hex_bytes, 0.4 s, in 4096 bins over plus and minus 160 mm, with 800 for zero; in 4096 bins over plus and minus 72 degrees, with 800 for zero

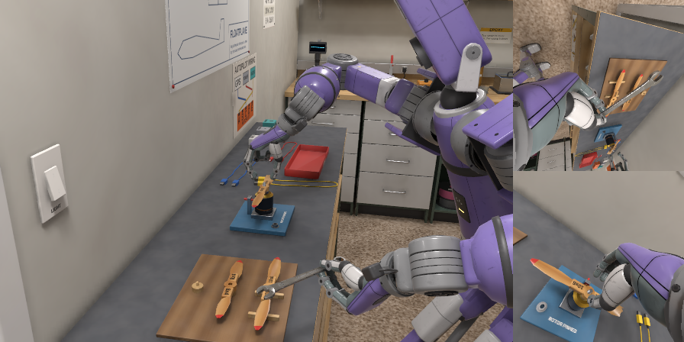R 23 446 1177, 0 100 0, -98 0 21, 35, tips 15 23 124, 24 73 125, 7 73 125, -10 40 65. L 122 434 692, -53 0 84, 0 -100 0, 0, tips 16 -40 124, 24 -54 125, 6 -53 124, -10 -38 58. Base. Camera 583, 0 35 94, 100 -1 0

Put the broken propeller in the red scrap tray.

8027FA90C7FF80E8019C88008077FA8007FF8068007FF806802801813800800800800800800FFF800800800800800800800800800800800800800800800
